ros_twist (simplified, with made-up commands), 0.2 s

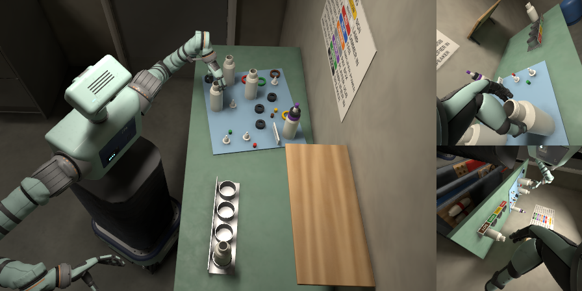R 405 -377 247, 84 9 -53, -10 99 0, 81, tips 13 -10 103, 18 89 104, 3 90 105. L 219 493 166, 0 0 -100, -97 25 0, 51, tips 13 -7 105, 20 -71 105, 5 -71 105. Base. Camera 792 -420 1306, -29 47 -83, 85 53 0

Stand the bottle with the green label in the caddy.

right_twist: {linear: {x: 0.000, y: 0.000, z: 0.000}, angular: {x: 0.00, y: 0.00, z: 0.00}}
right_gripper: {position: 0.081}
right_thumb: {thumb_x: 0.000, thumb_y: 0.000, thumb_z: 0.000}
right_index: {index_x: 0.000, index_y: 0.000, index_z: 0.000}
right_middle: {middle_x: 0.000, middle_y: 0.000, middle_z: 0.000}
left_twist: {linear: {x: -0.001, y: 0.002, z: -0.026}, angular: {x: 0.00, y: 0.00, z: 0.00}}
left_gripper: {position: 0.052}
left_thumb: {thumb_x: 0.000, thumb_y: 0.000, thumb_z: 0.000}
left_index: {index_x: 0.000, index_y: 0.000, index_z: 0.000}
left_middle: {middle_x: 0.000, middle_y: 0.000, middle_z: 0.000}
cmd_vel: {linear: {x: 0.000, y: 0.000}, angular: {z: 0.00}}
